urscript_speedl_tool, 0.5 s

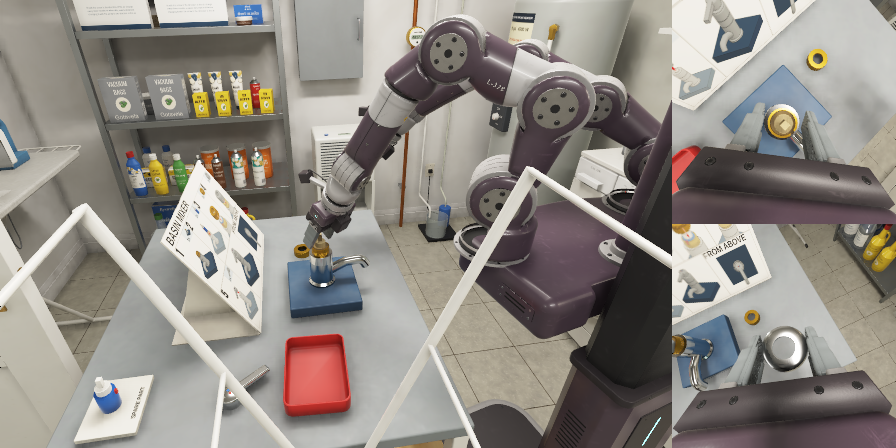R 44 415 1027, -65 75 9, 14 0 99, 54. L -54 483 771, -34 87 34, 71 0 71, 50. Base. Camera 643, -1 50 86, 100 3 0

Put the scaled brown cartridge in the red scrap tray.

speedl(in_tool([0.000, 0.000, 0.000, 0.00, 0.00, 0.00]), a=5) # right
rq_move(134) # right
speedl(in_tool([0.000, 0.000, 0.000, 0.00, 0.01, 0.00]), a=5) # left
rq_move(229) # left
set_base([0.000, 0.000, 0.000])
